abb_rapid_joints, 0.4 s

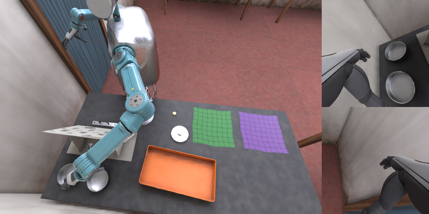R joints 30 62 -19 133 57 -81 28, 421 -269 220, 0 -1 -100, 94 35 0, 96, tips 15 -33 110, 21 125 110, 4 127 111. L joints 64 104 -76 75 115 -47 -26, 327 699 205, -10 -2 -99, -98 -18 10, 96, tips 15 34 109, 21 -127 109, 4 -127 110. Torso joints 342. Base. Camera 15 845 965, -13 -50 -86, -97 22 2
T_ROB_R: MoveAbsJ [29.9,61.5,-19.0,133.3,56.9,-80.6,28.2], vmax, fine, tool0;
T_ROB_R: g_MoveTo 96.0;
T_ROB_R: Set_thumb [15.2,-32.7,109.8];
T_ROB_R: Set_index [21.3,125.5,110.5];
T_ROB_R: Set_middle [3.9,126.5,111.5];
T_ROB_L: MoveAbsJ [63.9,104.3,-75.8,75.2,115.2,-46.9,-25.6], vmax, fine, tool0;
T_ROB_L: g_MoveTo 96.0;
T_ROB_L: Set_thumb [15.2,34.1,108.6];
T_ROB_L: Set_index [21.2,-127.1,109.0];
T_ROB_L: Set_middle [4.0,-127.5,110.2];
Set_torso [341.8];
Set_base [0.0,0.0,0.0];

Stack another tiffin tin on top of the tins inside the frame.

T_ROB_R: Set_thumb [15.1,-32.4,110.2];
T_ROB_R: Set_index [21.2,125.5,110.4];
T_ROB_R: Set_middle [4.0,126.0,111.9];
T_ROB_L: MoveAbsJ [62.5,98.9,-87.9,71.2,124.5,-34.7,-33.4], vmax, fine, tool0;
T_ROB_L: Set_thumb [15.2,34.0,108.2];
T_ROB_L: Set_index [21.2,-127.3,108.9];
T_ROB_L: Set_middle [3.9,-127.9,109.7];
Set_base [-0.1,0.0,0.0];
